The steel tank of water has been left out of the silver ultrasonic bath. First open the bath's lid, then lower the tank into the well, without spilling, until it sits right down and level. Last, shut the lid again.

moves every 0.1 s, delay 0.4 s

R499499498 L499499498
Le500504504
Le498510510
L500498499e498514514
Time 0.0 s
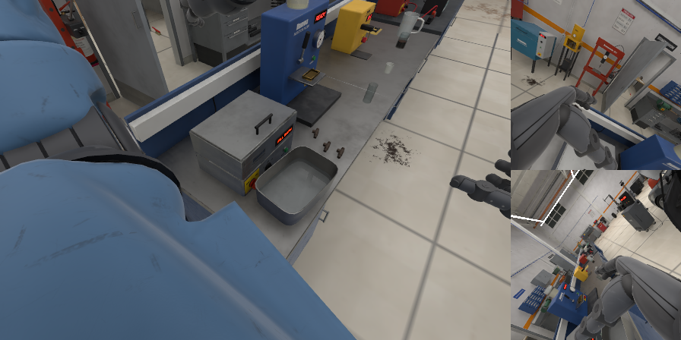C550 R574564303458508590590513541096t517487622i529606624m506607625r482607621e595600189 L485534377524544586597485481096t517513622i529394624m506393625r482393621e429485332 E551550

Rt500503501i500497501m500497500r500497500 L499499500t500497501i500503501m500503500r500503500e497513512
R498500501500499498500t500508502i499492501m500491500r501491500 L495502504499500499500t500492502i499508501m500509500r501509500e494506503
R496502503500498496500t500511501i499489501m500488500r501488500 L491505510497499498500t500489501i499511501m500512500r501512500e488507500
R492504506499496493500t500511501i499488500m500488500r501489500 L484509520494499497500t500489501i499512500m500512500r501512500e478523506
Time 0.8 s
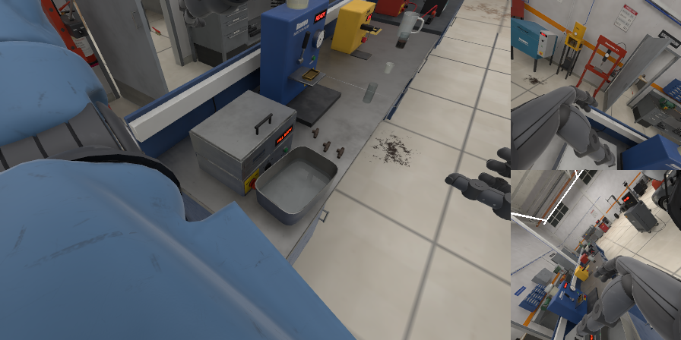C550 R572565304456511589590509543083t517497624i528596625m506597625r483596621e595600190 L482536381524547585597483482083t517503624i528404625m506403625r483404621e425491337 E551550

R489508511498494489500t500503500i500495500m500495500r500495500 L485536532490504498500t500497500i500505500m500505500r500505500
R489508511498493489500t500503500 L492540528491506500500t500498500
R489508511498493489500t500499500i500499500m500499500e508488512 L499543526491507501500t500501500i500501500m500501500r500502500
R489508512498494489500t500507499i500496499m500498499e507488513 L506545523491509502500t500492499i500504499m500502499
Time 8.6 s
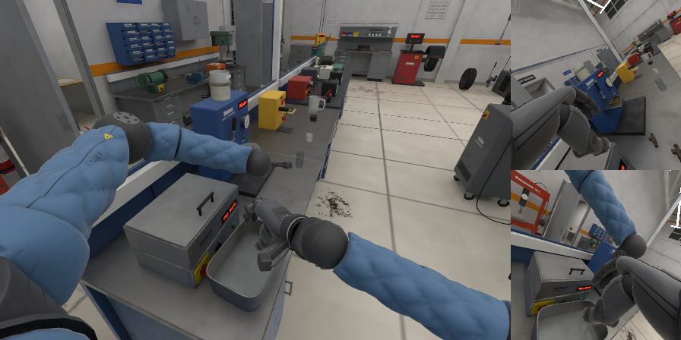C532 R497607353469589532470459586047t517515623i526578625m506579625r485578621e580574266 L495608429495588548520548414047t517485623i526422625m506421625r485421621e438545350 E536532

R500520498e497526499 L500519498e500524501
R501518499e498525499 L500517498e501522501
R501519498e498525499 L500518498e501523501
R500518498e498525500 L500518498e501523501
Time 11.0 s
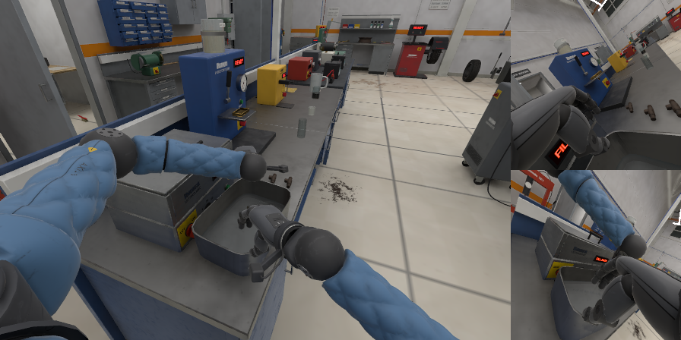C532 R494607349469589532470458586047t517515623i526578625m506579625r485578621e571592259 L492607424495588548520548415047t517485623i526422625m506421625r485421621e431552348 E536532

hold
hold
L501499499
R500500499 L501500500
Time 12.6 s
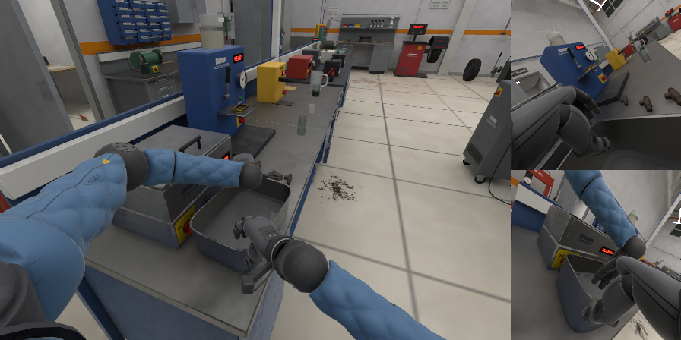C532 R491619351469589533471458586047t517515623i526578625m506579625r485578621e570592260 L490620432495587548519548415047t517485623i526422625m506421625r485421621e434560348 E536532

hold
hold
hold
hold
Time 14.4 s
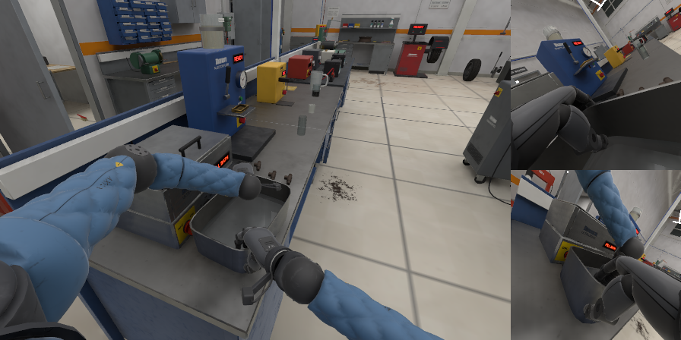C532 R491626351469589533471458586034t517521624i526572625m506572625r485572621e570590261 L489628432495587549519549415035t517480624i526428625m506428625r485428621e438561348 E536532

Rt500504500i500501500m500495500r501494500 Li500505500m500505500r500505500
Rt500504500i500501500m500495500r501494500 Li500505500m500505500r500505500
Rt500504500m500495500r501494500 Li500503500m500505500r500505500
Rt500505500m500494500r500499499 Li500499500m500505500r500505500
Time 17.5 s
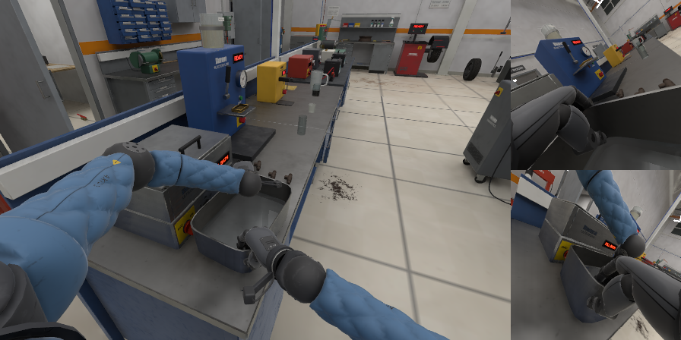C532 R492625350469590532471459587011t517534623i525563624m506559625r486558621e572589260 L490626431495588547520547414014t516476623i524444623m506445625r487448621e437559347 E536532

hold
hold
R501494497 L501495498
R503494496 L502495497
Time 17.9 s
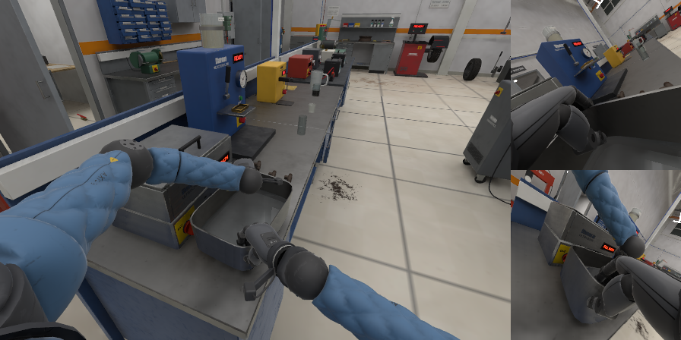C532 R492622350469589532471459586011t517534623i525563624m506558625r486558621e572588261 L490624431495588547519547414015t516476623i524444623m506445625r487448621e437558347 E536532

R506494495501499500500 L504495496
R509495494 L506495495503499500500
R512495493501499500500 L509496494
R515494492501498500500 L510496492503498500500
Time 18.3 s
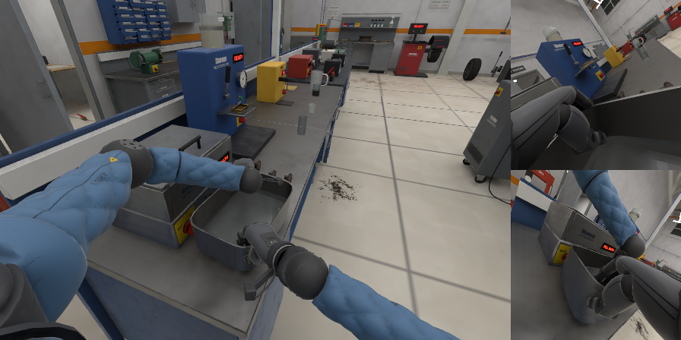C532 R492622350469589532471459587011t517534623i525563624m506558625r486557621e572588261 L490624431495588547519547414015t516476623i524444623m506445625r487448621e437558347 E536532

R519494490501498500500 L512496491
R522494489501498500500i499484494 L516496489502498500500
R525495488500498500500 L518496488502497500500e521501501
R528494487501497499500e526487492 L520495487503497500500e525498502
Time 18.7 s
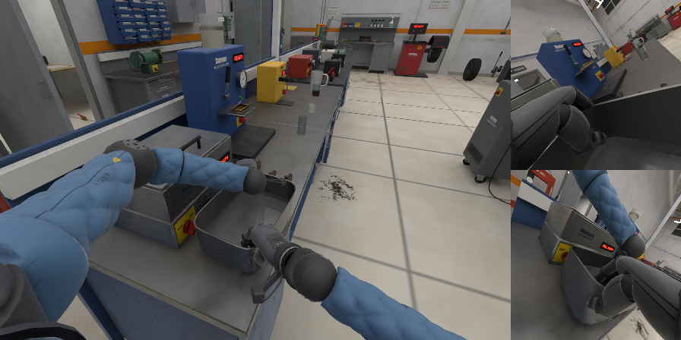C532 R495622349468589532470459586011t517534623i525563624m506558625r486557621e576588259 L493623429495588547520547414015t516476623i524444623m506445625r487448621e439559348 E536532

R531494487501497499500e528485491 L521495487503497500500e526500500
R532494486501497500500e528484489 L522495486503497500500e526503499
R531495486501496500500e527483489 L522496485503497500500
R531495486501496500500e525481489 L522497486503496500500
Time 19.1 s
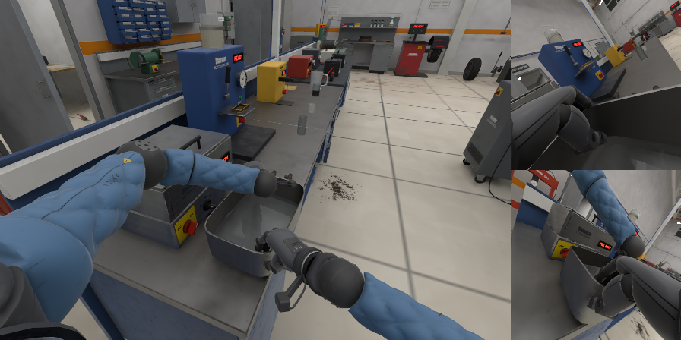C532 R504622345468590531467459585011t517534623i525564624m506558625r486557621e585586256 L499624426494589546524546415015t516476623i524444623m506445625r487448621e444559348 E536532

R531496487500497500500e523479489 L521498486502496500500e528503496
R529496487500497500500e520478491 L520497486503497500500e528500495
R526496488501498500500e517478493 L518497488503498500500e525502495
R523497489501498500500 L516498489503498500500e522505494
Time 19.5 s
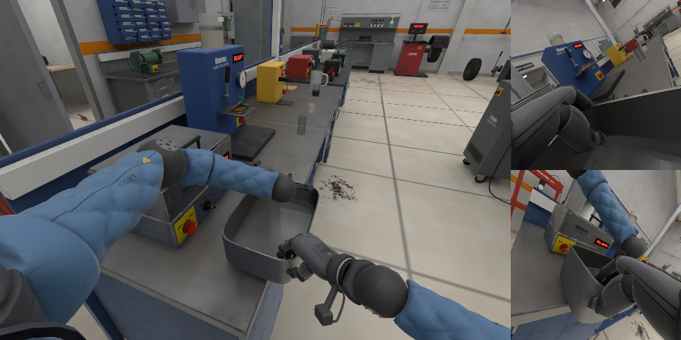C532 R517622340467590529462459583011t517534623i525564624m506558625r487557621e597580250 L508623420492588546528547416015t515476623i524444623m506445625r487448621e453558348 E536532

R520497491501498499500 L513499490503498500500e519507494
R517497492501498499500 L510498492503498500500t507466487i499510496m500512493e517507495
R512497493 L508498493e515506496
R509496494 L506497495
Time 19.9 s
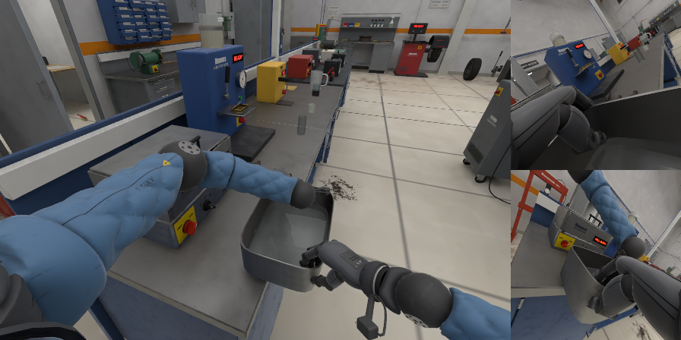C532 R530623336466590528459459581011t517534623i525564624m506558625r487557621e606572245 L517624416490588546532546417015t515476623i524444623m506445625r487448621e463559346 E536532

R505495495 L504497496502499500500
R502495496
L500496498
hold
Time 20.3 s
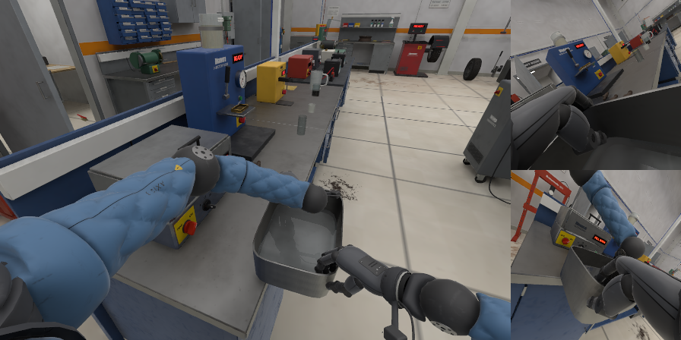C532 R537624333466590527456459580011t517534623i525564624m506558625r487557621e610566243 L522625413489588546534547419015t516476623i524444623m506445625r487448621e469560345 E536532

R501495497
hold
R500495497 L499496498503500501500
hold
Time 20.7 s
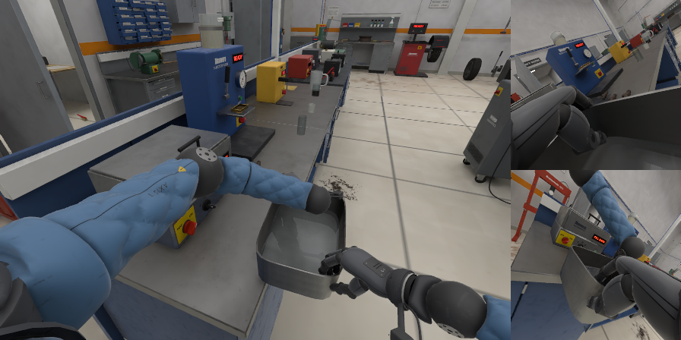C532 R539624332466590527456459580011t517534623i525564624m506558625r487557621e611565243 L524626412489588545535546419015t516475623i524444623m506445625r487448621e470561344 E536532

R500497497 L499497498
R500498497 L500499498
R500498497 L500500498
R500497497 L499499499
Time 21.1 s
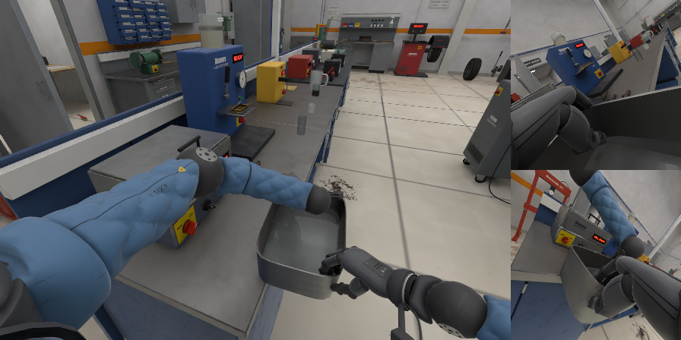C532 R539624332466590527456459580011t517534623i525564624m506558625r487557621e611565243 L523626412489588546535546419015t516475623i524444623m506445625r487448621e470561344 E536532

L499498498
R500496497
hold
hold
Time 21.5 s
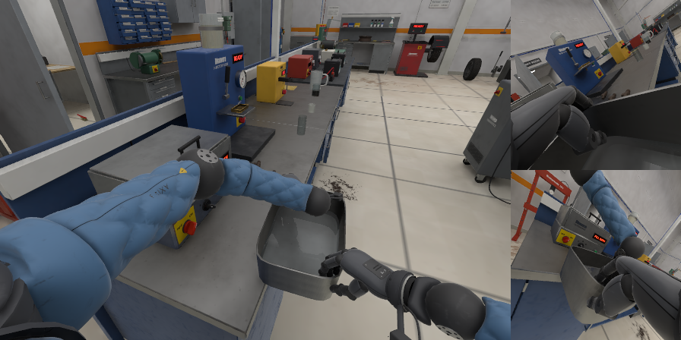C532 R539625332466590527456459580011t517534623i525564624m506558625r487557621e611565243 L524627412489588546535546419015t516476623i524444623m506445625r487448621e471561344 E536532

hold
L500498499t504482496i500505499m500506497
Lt501500500i500501500m500501500
Lt500501500i500499500m500499500r500499500
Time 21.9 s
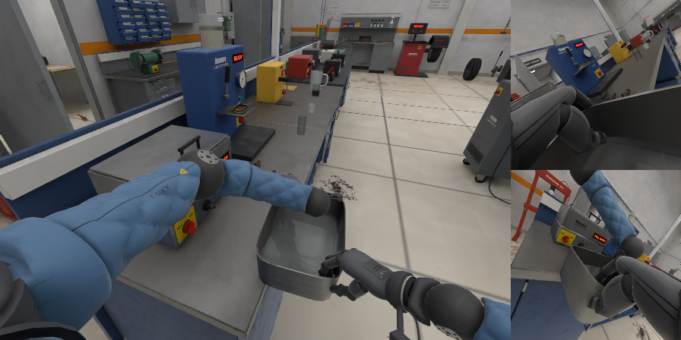C532 R539626333466590527456459580011t517534623i525564624m506558625r487557621e611566243 L523627412489588546535546419015t516475623i524444623m506445625r487448621e471562344 E536532

R500495497 Lt500500499i500499500m500498500r500498500
Lt500499500i500497500m500497500r500497500
Lt501500500i500497500m500497500r500496500
L499499498t501503500i501490501m500488500r499489500
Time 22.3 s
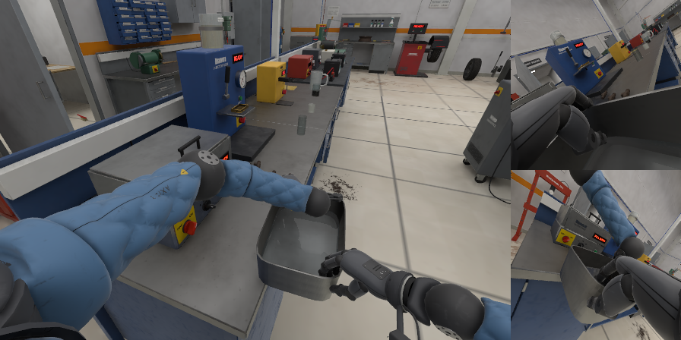C532 R539626333466590527456459580011t517534623i525564624m506558625r487557621e611566243 L524627412489588546535547419017t516477623i524443623m506445625r487448621e471562344 E536532

Rt505531486m500488494 Lt502506499i501486501m500488499r498479500
Lt502505500i501488501m500487500
Lt501502500m500492500r499490500
Lt500497500i500497500r500497500
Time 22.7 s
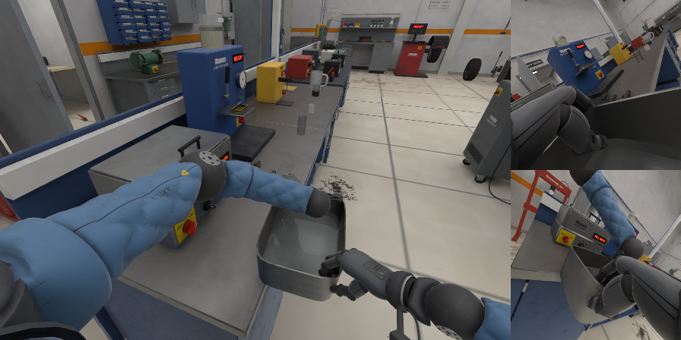C532 R539625333466590527456459580011t517534623i525564624m506558625r487557621e611566243 L524627413489587547535548420023t515481623i525441623m506442625r487445621e471562344 E536532

Lt500495500m500498500
hold
hold
hold
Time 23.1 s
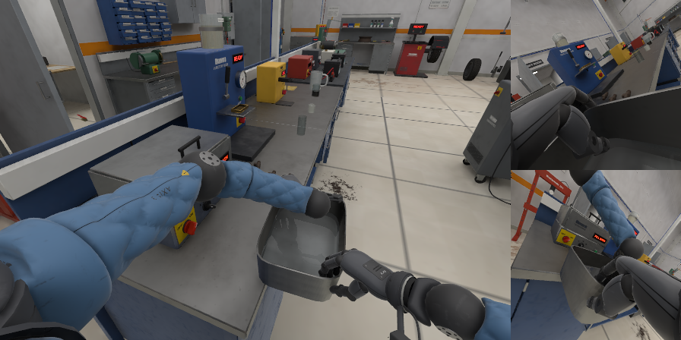C532 R539626332466590527456459580011t517534623i525563624m506558625r487557621e611566243 L523627413489587548535548420042t517486623i526427624m506427625r485426621e471562344 E536532

hold
Lt499498501
hold
Lt499497500
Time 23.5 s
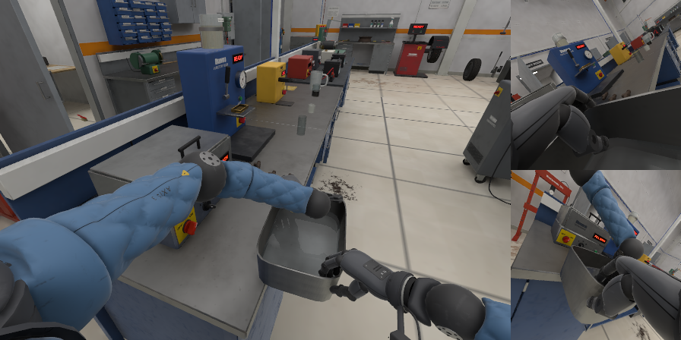C532 R539625332466590527456459580011t517534623i525563624m506558625r487557621e611565243 L524627413489587548535548420041t517483623i526425624m506425625r485425621e471562344 E536532

hold
hold
L499492498
L499484498
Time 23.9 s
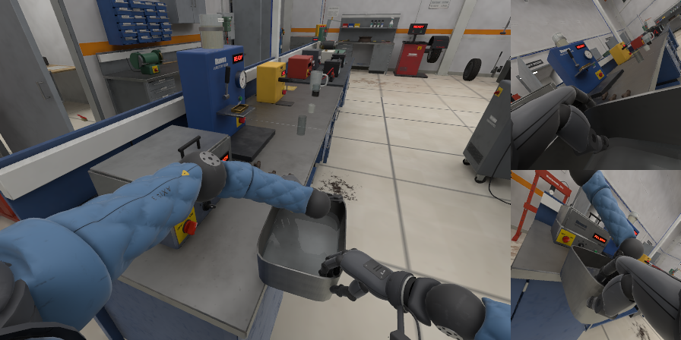C532 R539625333466590527456459580011t517534623i525563624m506558625r487557621e611565243 L524627412489587548535548420040t517482624i526425624m506425625r485425621e471562344 E536532

L500476497
L499470497
L494464496500498497500t501501500
L487458494499496494500
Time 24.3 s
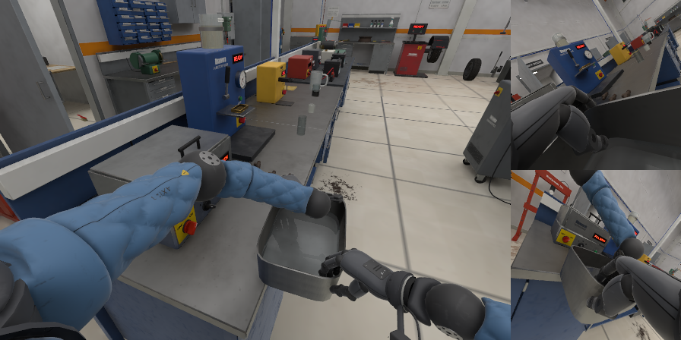C532 R539626333466590527456459580011t517534623i525563624m506558625r487557621e611565243 L524626412489587548535548420039t516481624i526425624m506425625r485425621e471562344 E536532

L479454493499494491500
L473453493499492489500
L471452493499492488500
L471452493499492487500
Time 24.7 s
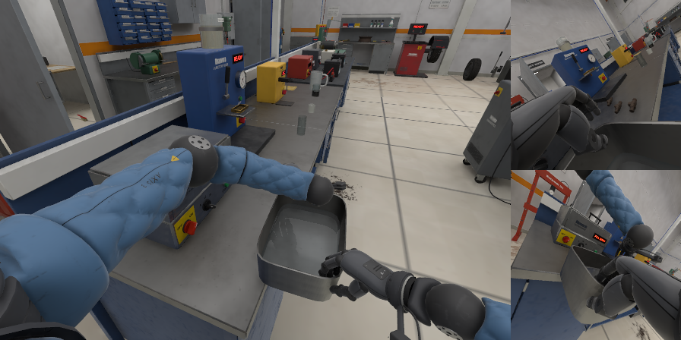C532 R539625333466590527456459580011t517534623i525563624m506558625r487557621e611565243 L523614412490587548537548420038t516480624i526425624m506425625r485425621e467554346 E536532

L470453493498491487500
L468455493498490487500
L464458494499490487500
L460462494499490486500
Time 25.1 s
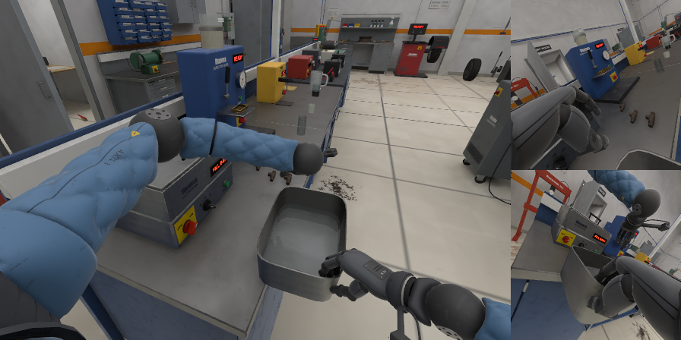C532 R539625332466590527456459580011t517534623i525563624m506558625r487557621e611565243 L513594409499589546552540424039t517481624i526425624m506425625r485425621e451543349 E536532

L457467495498490485500
L454472496498490485500
L452478497498490485500
L451483497499490485500
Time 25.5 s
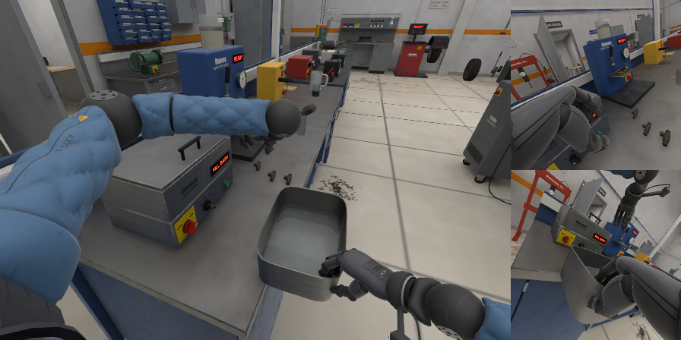C532 R539626333466590527456459580011t518534623i525563624m506558625r487557621e611565243 L499575407511589545569526432039t517481624i526425624m506425625r485425621e435536348 E536532

L449488498499489486500
L448491498498489486500
L451492498498490486500
L456494498499492487500
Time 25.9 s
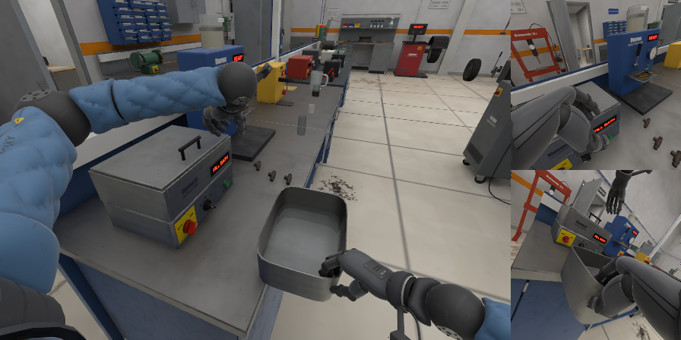C532 R539625333466590527456459580011t518534623i525563624m506558625r487557621e611565243 L479563405525586545582506443039t517481624i526425624m506425625r485425621e415536342 E536532

L468495499500494491500
L481496499500496495500
L492498498500498498500
L498498498
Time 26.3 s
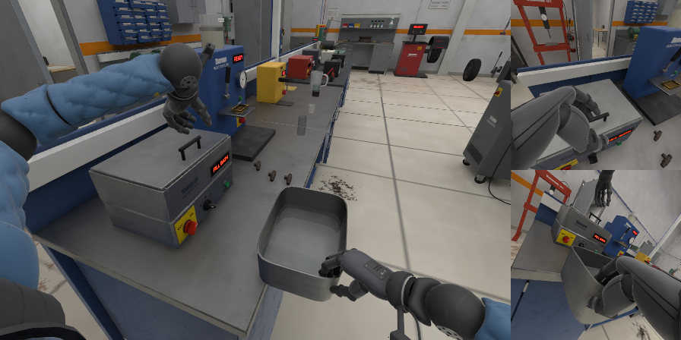C532 R539626333466590527456459580011t518534623i525563624m506558625r487557621e611565243 L457559405536580548589485457039t517481624i526425624m506425625r485425621e398540333 E536532

L500498498
hold
hold
hold
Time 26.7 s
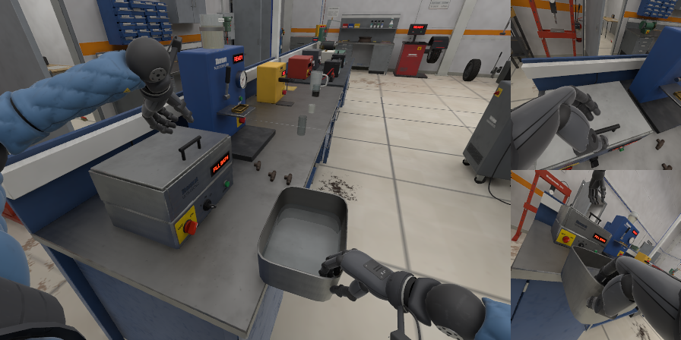C532 R539626333466590527456459580011t518534623i525563624m506558625r487557621e611565243 L447558405541576550590476463039t517481624i526425624m506425625r485425621e392542328 E536532

Ri499485495r500498499 L501499498
hold
hold
hold
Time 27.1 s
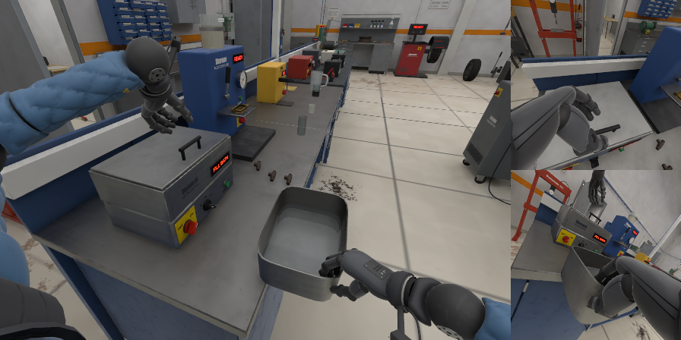C532 R539626333466590527456459580011t518534623i525563624m506558625r487557621e611565243 L447558405541576550590476463039t517481624i526425624m506425625r485425621e392542328 E536532

L500503499
L501508501
Rt503531485m500488493 L502516504
L502523506
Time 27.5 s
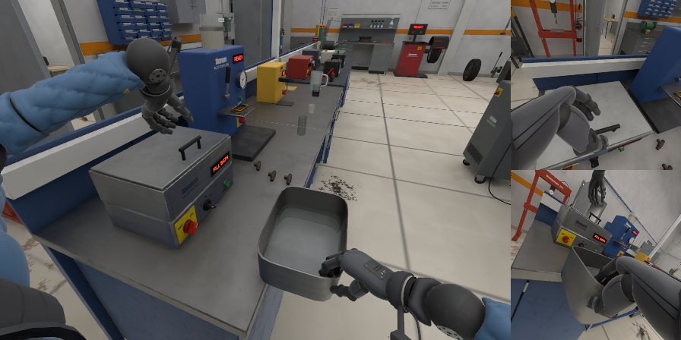C532 R539625333466590527456459580011t518534623i525564624m506558625r487557621e611565243 L447558405541576550590476463039t517481624i526425624m506425625r485425621e392542328 E536532

L502526507
L502524507
L502522506
L501519505
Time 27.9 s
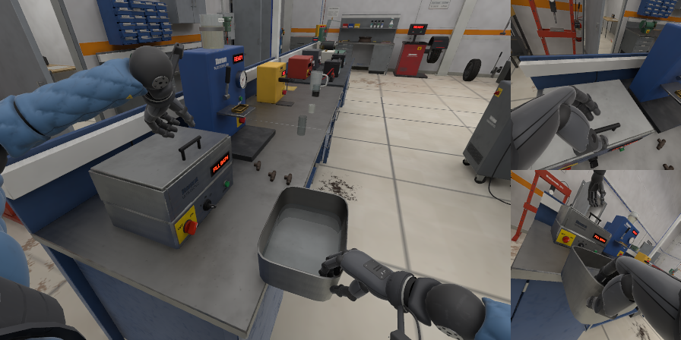C532 R539625333466590527456459580011t518534623i525564624m506558625r487557621e611565243 L448562407541576550590476463039t517481624i526425624m506425625r485425621e392543328 E536532

L501514504
L501509502
hold
L500499498
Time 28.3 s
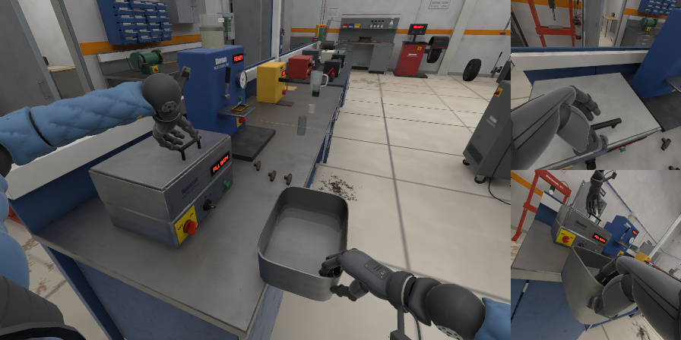C532 R539625333466590527456459580011t518533623i525564624m506558625r487557621e611565243 L449574411541576550590476463039t517481624i526425624m506425625r485425621e392545328 E536532

L500499498
Lr500499500
R500496499501499500500 Lt500497500i500502500m500503500r500503500
Lt500495500i500504500m500505500r500505500
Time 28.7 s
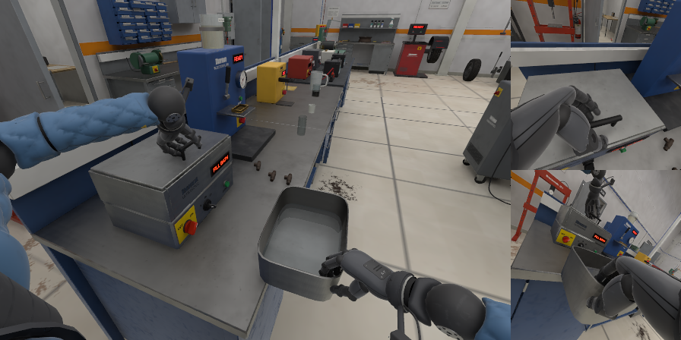C532 R539625333466590527456459580011t518534623i525564624m506558625r487557621e611566243 L449579412541576550590476463039t517481624i526425624m506425625r485426621e393545329 E536532

Lm500505500
Lt500496500i500504500m500505500r500505500
Lt500496500i500504500m500505500r500505500
Lt500496500i500504500m500505500r500505500
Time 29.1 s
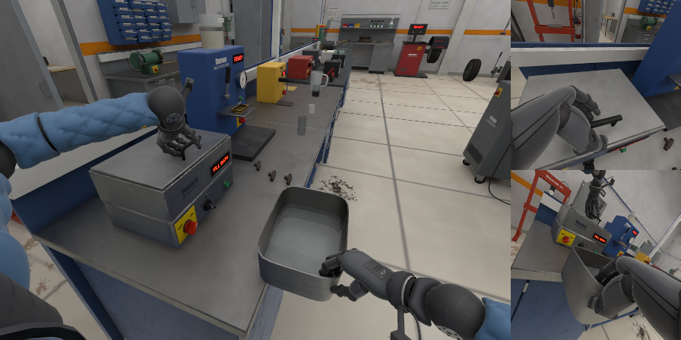C532 R539626333466590527456459580011t518533623i525564624m506558625r487556621e611565244 L449579412541576550590476463038t517481624i526426624m506426625r485426621e393546329 E536532

Lt500496500i500504500m500505500r500505500
Lt500496500i500504500m500505500r500505500
Lt500496500i500504500m500505500r500505500
Lt500496500i500504500m500505500r500505500
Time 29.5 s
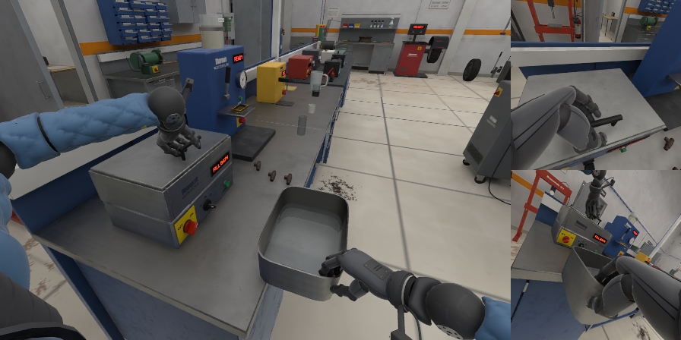C532 R539625333466590527456459580011t518533623i525564624m506558625r487556621e611565244 L449579412541576550590476463027t517475624i526431624m506433625r486433621e393546329 E536532

Lt500495500i500504500m500505500r500505500
Lt499495500i500504500m500505500r500505500
Lt499495500i500504500m500505500r500505500
Lt500495500i500499500m500505500r500505500
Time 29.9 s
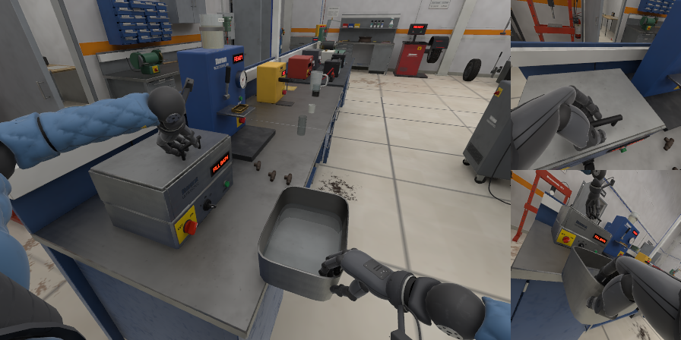C532 R539625333466590527456459580011t518533623i525564624m506558625r487556621e611565244 L449579412541576550590476463017t517471624i525436624m506439625r486439621e393546329 E536532

Lt500495500
Rt502531486m500488494r500499500 Lt501493498i500505499m500501499
Lt502482492i499512496m500504497
Lt504472486i498518493m500507495
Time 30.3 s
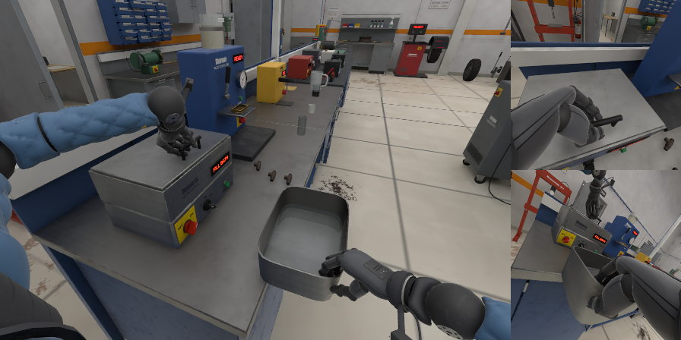C532 R539625333466590527456459580011t518533623i525564624m506558625r487556621e611565244 L449579412541576550590476463006t517465624i525439625m506445625r487445621e393546329 E536532

Lr500502499
Lt505473487i499518493r500503499
Lt505473486i498519492
Lm500505498
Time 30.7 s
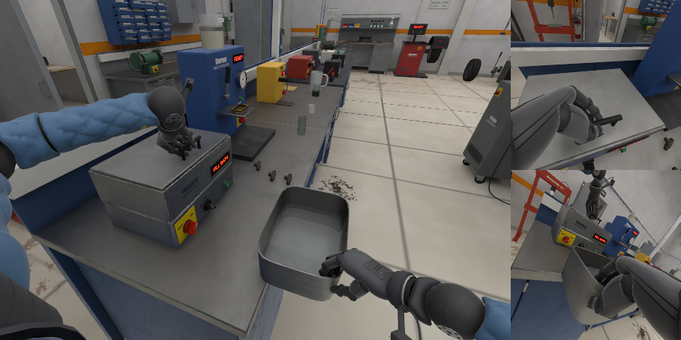C532 R539625333466590527456459580011t518533623i525564624m506558625r487557621e611565244 L449579412541576550590476463001t516462623i525440625m506448624r487447622e393546329 E536532

hold
hold
hold
hold
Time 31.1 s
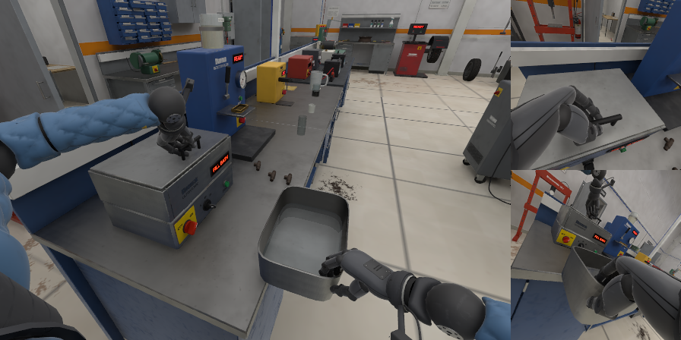C532 R539625333466590527456459580011t517533623i525564624m506558625r487557621e611565243 L449579412541576550590476463000t516460622i525440624m506450623r487448621e393546329 E536532

hold
hold
hold
hold
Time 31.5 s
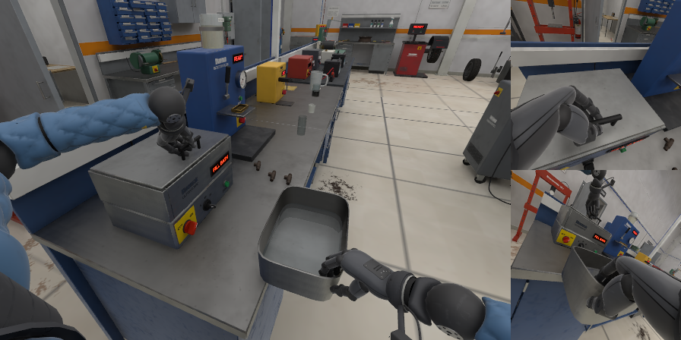C532 R539625333466590527456459580011t517533623i525564624m506558625r487556621e611565243 L449579412541576550590477463000t516460622i525440624m506450623r487448621e393546329 E536532

hold
L501497497
L503497496500499500500
L507497494
L511497492
L516497490500500499500t506474488i498522491r501509496
L521496488e510495509
L524496487500500499500t504476487i498523491m500507496r501509496e512495510
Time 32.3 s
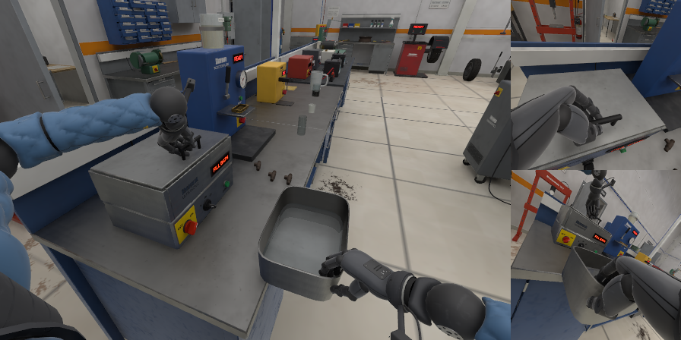C532 R540625333466590527456459580011t518533623i525564625m506558625r487556621e611565243 L450579412540576551591477465000t516459622i525439625m506450623r487447622e393545329 E536532

L524495488500499499500e513496511
R500497497 L518496491t504475487i498520492r500505498e512498509
R498495498 L512497494e508498507
L509497495500499499500
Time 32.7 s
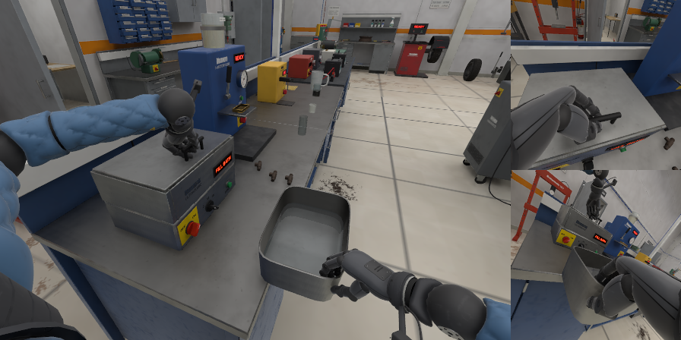C532 R540626332466590527456459580011t518534623i525564625m506558625r487556621e612565243 L455580410539577551591477465000t517455621i525438625m506450623r487445622e396545330 E536532

L507497496
L506497496
hold
hold
